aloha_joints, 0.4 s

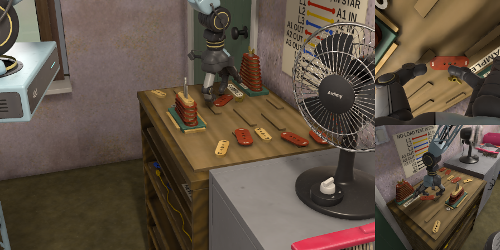R joints -46 56 -10 90 19 31 -32, 644 486 44, 6 8 -100, 55 83 10, 46, tips 0 -35 158, 30 125 157, 0 34 160, -30 123 158. Torso joints 645. Camera 443 -1026 642, 6 90 -42, 100 -7 -1
[-0.799, 0.974, -0.168, 1.568, 0.330, 0.533, -0.556, 0.30, 0.000, -0.035, 0.158, 0.030, 0.125, 0.157, 0.000, 0.034, 0.160, -0.030, 0.123, 0.158, 0.645]

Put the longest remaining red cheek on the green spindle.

[-0.904, 1.001, -0.307, 1.540, 0.447, 0.591, -0.179, 0.31, 0.000, -0.035, 0.158, 0.030, 0.125, 0.157, 0.000, 0.034, 0.160, -0.030, 0.125, 0.158, 0.646]
